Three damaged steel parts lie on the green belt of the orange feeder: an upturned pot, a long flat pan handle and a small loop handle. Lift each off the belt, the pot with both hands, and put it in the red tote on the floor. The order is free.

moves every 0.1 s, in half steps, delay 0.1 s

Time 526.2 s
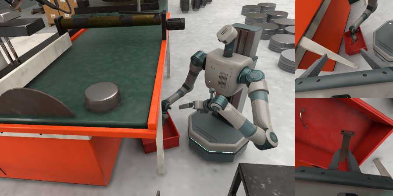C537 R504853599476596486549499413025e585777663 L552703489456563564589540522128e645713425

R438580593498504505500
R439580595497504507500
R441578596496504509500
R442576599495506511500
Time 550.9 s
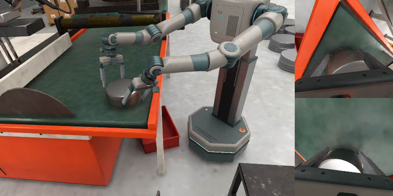C537 R437654497494597477579518559115e503603570 L469654455452585521424471442115e586598458

R542498495498492490500 L531498528506492483500
R541500501497490488500 L541498521507490479500
R541500501498488486500 L544498520507492479500
R539500500498488486500 L539498520507494479500
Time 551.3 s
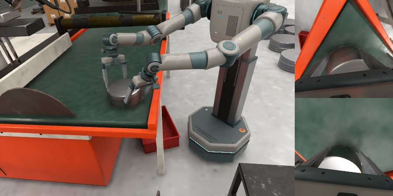C537 R442654496500597476577515561115e504605570 L472654459458588521425480438115e585596458

R538500498499490488500 L535498520507494484500
R536500492498490490500 L525498522507496485500
R534500487499492493500 L515500525507498490500
R532498484 L504498526505500494500
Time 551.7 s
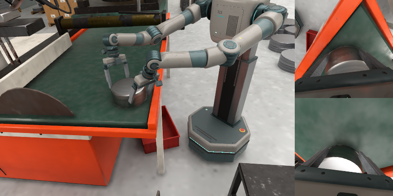C537 R447654496507597476575511565115e504606570 L478654461466591523426490433115e586595458

R530498483 L496498529504502495500
hold
R525498483
hold
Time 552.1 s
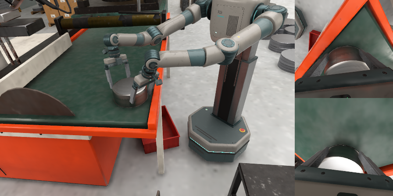C537 R448654496507597477576510564116e504606570 L479655461470593522427493432116e584594460

hold
R525474483 L492472527
R525448483 L492446527
R524416482 L490412526
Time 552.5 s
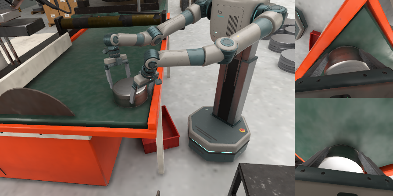C537 R448654496507597478576510564116e504606569 L479655462471593522427494432116e583593461

R527398479 L494394523
R541400464494494495500 L506396507504504506500
R556416444492494494500 L519410487504506506500
R573442421491496491500 L535436461
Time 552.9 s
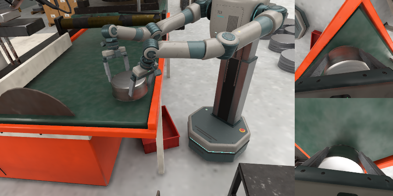C537 R450638495507597478576509565116e504597567 L480639460472594521427494432116e584584458

R585462405489496491500 L545458444505508504500
R592476395489498491500 L554474434503508503500
R595482394489498491500 L555480433503508503500
R596486394489498491500 L557484434503508503500
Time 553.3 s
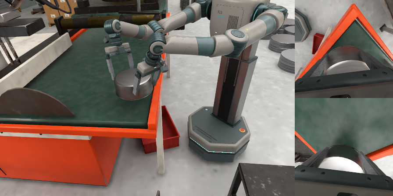C537 R458633484509597476577509563116e507595561 L488634449473594521426494434116e589582452

R596488396486498492500 L558486436503510503500
R597490397486498492500 L558490436503510503500
R599492398486500492500 L558492436503510503500
R601494399486500492500 L559494437503510503500
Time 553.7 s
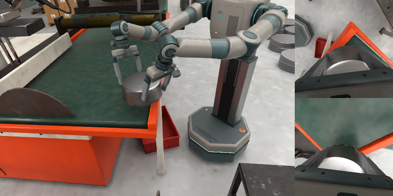C537 R470633469511596473579509561116e513595552 L499632434475595520424494435116e598581443

R603496400488500492500 L561496438501512503500
R604498402486502492500 L562498440502512501500
R606500408486502492500 L564500446502514501500
R608504413486504492500 L565504448504514502500
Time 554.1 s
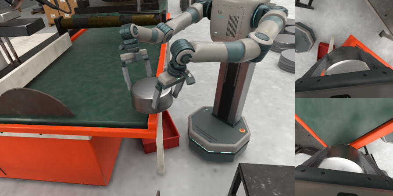C537 R483633455512595470581508559116e520595545 L511633419477595519422493438116e606581437

R611506416485504493500 L567506454503516503500
R614512422487506494500 L569512459504518502500
R616514428485508493500 L569516463502518501500
R618520439487510494500 L572522473502520501500
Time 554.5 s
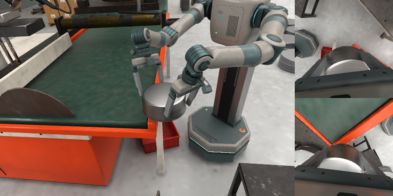C537 R498635444513593466583508554117e527600539 L524635406479596519419493442117e615582431

R618524448485510493500e543566487 L571526484504522502500
R618530464486512496500e537578501 L569532498504524502500
R618534477486514496500e525580513 L567538513504524502500
R615540493488516497500e521586523 L563544526504526502500
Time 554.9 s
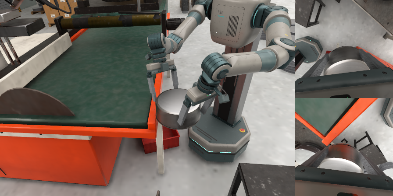C537 R515641437511592463587508548117e534611537 L537640398481597518415493449117e626585426

R612544505488516497500e522590530 L561548541506526501500
R605546515489516495500e517586536 L556552552506528501500
R601548524489516495500e516582538 L551554563508526501500
R595550532488516497500 L546556572508526501500
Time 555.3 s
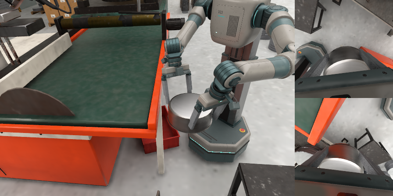C537 R531649440507592461592509538117e536625542 L549648398484597518410492458117e638590421

R588552538490516498500 L540556580508526501500
R583554544490516498500 L537556587509526500500
R574552549490514498500 L532558594509526500500
R562552557488512497500 L523558603509522500500
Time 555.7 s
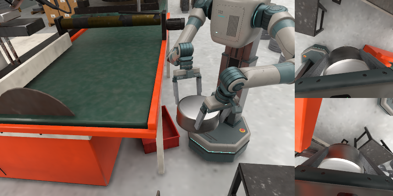C537 R544659449503591459595509529117e539640550 L558658405486597518406492467117e649596420

R548548559488508497500 L513556607511520501500
R521536551486502498500 L496542601511514501500
R499522537486496498500 L483528591511508501500
R493508516 L479514570
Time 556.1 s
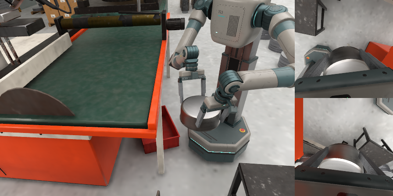C537 R551668461501591458597509522117e542653561 L562667417487597519404492474117e654601420

hold
hold
R508490482
hold
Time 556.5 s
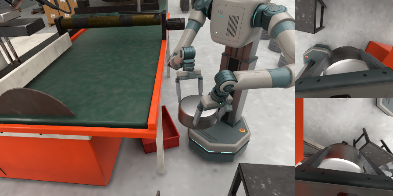C537 R549670466502590457597509523117e541655566 L560669421487597519404493473117e653603420

hold
hold
R508492482 L491500533
R508496482e505508498 L491504533e484520506
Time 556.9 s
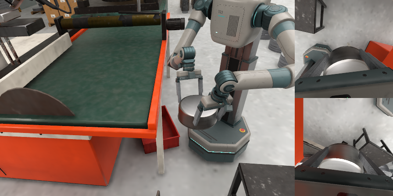C537 R549670466502590457597509523117e540655566 L560669421487597519404493473117e653603420

R509504480e505516498 L492512532e484526506
R509512480e503524497 L492520532e484534506
R509520480e503532497 L492528532e485540504
R508528482e503540497 L491536533e485548504
